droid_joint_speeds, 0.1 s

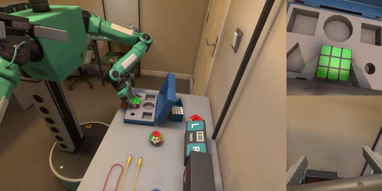R joints 31 60 32 142 -124 90 10, 439 -441 582, 100 -6 -7, -3 -93 36, 110. L joints 69 19 -106 122 -152 96 113, 458 18 54, 57 5 -82, 9 -100 0, 56. Torso joints 649. Base. Camera 680 -664 660, -19 77 -61, 97 23 -1

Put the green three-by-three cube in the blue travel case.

[0.01, 0.01, -0.02, -0.01, 0.00, -0.01, 0.01, 0.00, 0.15, -0.13, -0.23, 0.13, 0.09, 0.07, 0.32, 0.54, -0.004, 0.000, 0.000, 0.00]
